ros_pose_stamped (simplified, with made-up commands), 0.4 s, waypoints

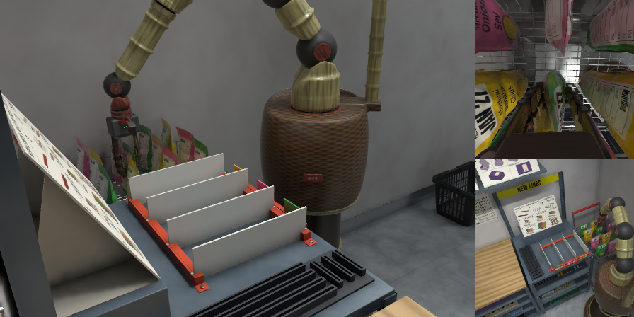R 219 -604 -13, 0 1 -100, -70 72 1, 46. Base. Camera 1493 -22 600, -90 -15 -40, -15 99 -3
pose: {position: {x: 0.2190, y: -0.6045, z: -0.0126}, orientation: {x: 0.376, y: -0.927, z: -0.004, w: 0.000}}
gripper: {position: 0.0461}
base: {forward: 0.0000, left: 0.0000, turn_left: 0.000}

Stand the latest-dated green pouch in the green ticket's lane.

pose: {position: {x: 0.2194, y: -0.6045, z: -0.0126}, orientation: {x: 0.376, y: -0.927, z: -0.005, w: 0.000}}
gripper: {position: 0.0270}
base: {forward: -0.0001, left: -0.0001, turn_left: 0.000}
